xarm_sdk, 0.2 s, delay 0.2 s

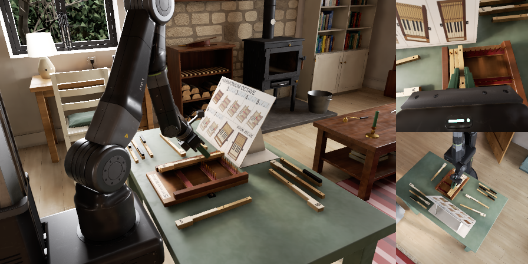R 465 195 69, 61 -3 -79, -5 -100 0, 11. Base. Camera -6 -685 581, 41 82 -39, 89 -46 -3
arm.set_servo_cartesian([464.8, 195.4, 68.9, -179.8, -37.7, -2.8])
arm.set_gripper_position(85)
base.move(0.0, 0.0, 0.0)

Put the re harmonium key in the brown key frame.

arm.set_servo_cartesian([464.5, 195.0, 59.1, -179.8, -37.7, -2.8])
arm.set_gripper_position(1)
